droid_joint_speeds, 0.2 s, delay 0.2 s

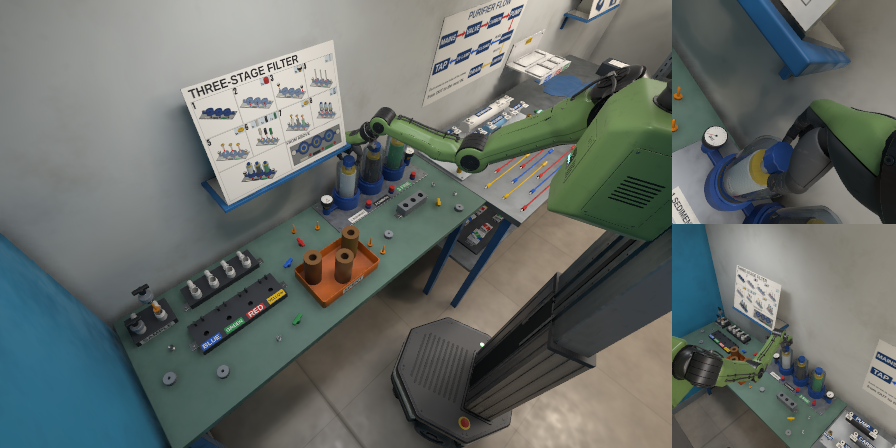R joints 38 4 59 -59 -5, 692 -209 214, 0 -10 -99, 100 2 0, 29, tips 15 17 125, 15 78 125, 6 44 74, -10 40 66. Torso joints 936. Base. Camera 322 689 1010, 26 -58 -77, -89 -45 3

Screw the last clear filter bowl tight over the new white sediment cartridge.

[-0.02, -0.01, 0.03, 0.01, -0.09, 0.92, -0.001, 0.025, 0.000, 0.000, -0.025, 0.000, 0.000, 0.000, 0.000, 0.000, 0.000, 0.000, 0.000, 0.000, 0.000, 0.00]
